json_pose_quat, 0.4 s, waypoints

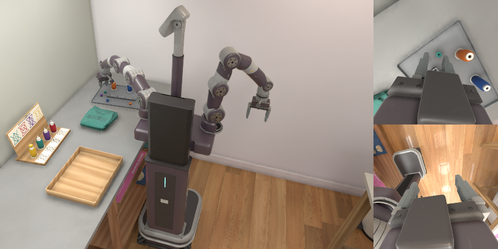R 170 -426 280, 0 0 -100, 0 -100 0, 94. L 470 688 87, 24 30 -92, 77 -64 -1, 36. Base. Camera -1285 -294 1316, 76 14 -63, 24 -97 7
{"right": {"position": [0.170, -0.426, 0.280], "rotation": [0.000, -1.000, 0.000, 0.000], "gripper": 0.094}, "left": {"position": [0.470, 0.688, 0.087], "rotation": [0.086, -0.887, -0.418, -0.175], "gripper": 0.036}, "base": [0.000, 0.000, 0.000]}

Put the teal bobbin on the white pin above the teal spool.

{"left": {"position": [0.490, 0.687, 0.049], "rotation": [0.083, -0.892, -0.406, -0.182]}}
